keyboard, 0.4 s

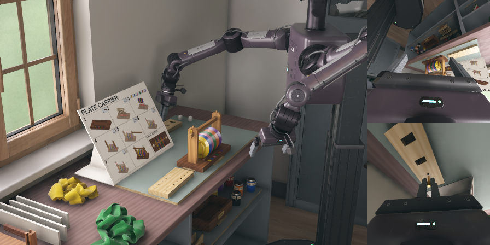R -99 887 2332, -20 97 -15, 60 0 -80, 9. L 292 733 1615, -14 82 55, -97 0 -25, 110. Base. Camera 973, 0 36 93, 100 0 0

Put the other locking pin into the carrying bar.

R> d45 r42 s31 q4 x9
